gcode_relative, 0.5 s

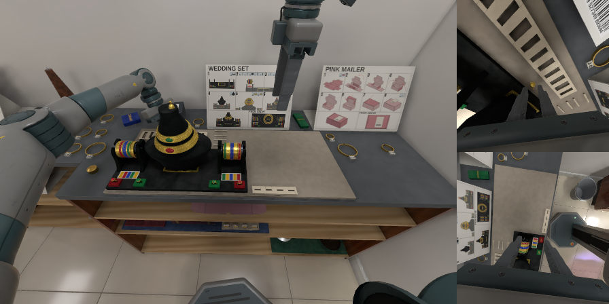R 521 -184 333, 0 0 -100, -99 14 0, 60. L 714 154 53, -24 -31 -92, 79 -61 0, 27. Base. Head -6 46. Camera 136 -9 549, 69 -8 -72, -11 -99 0

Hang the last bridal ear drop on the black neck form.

T1 G91 G1 X0.1 Y1.4 Z0.2
T2 G91 G1 X-0.7 Y0.8 Z-0.4 A0.0 B0.0 C0.0 S23.7
